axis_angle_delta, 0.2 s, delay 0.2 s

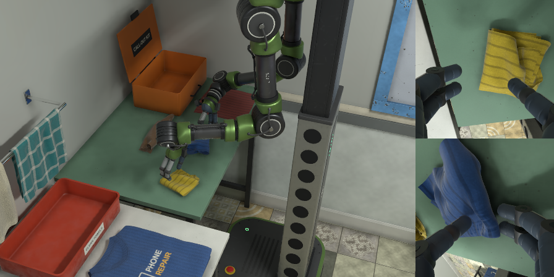R 356 -89 34, -1 51 -86, -27 -83 -49, 31, tips 0 -24 145, 12 23 146, -12 23 146. L 352 271 102, 14 0 -99, -25 -97 -4, 54, tips 0 36 145, 12 -35 147, -12 -35 146. Base. Camera -278 1647 1401, 27 -75 -60, -94 -34 1

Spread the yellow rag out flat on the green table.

right position: 0.4 -1.4 0.3; gripper: 3.5; thumb: 0.0 -0.2 0.0; index: 0.0 0.2 0.0; middle: 0.0 0.2 0.0
left position: 0.0 0.0 0.0; gripper: 5.5; thumb: 0.0 0.0 0.0; index: 0.0 0.0 0.0; middle: 0.0 0.0 0.0
base: 0.0 0.0 0.0
